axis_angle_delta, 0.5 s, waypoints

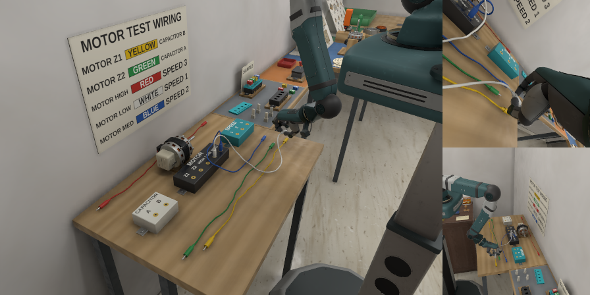R 395 -68 895, 22 -22 -95, 98 1 22, 0, tips 18 36 106, 18 59 108, 6 45 63. Camera -113 794 1492, 57 -60 -56, -72 -69 0

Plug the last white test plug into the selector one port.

position: 4.3 3.4 2.9; rotation: 0.78 -0.38 -0.49 33.4; gripper: 0.0; thumb: 0.1 1.2 -0.7; index: 0.3 -1.2 -0.7; middle: 0.0 0.0 0.1
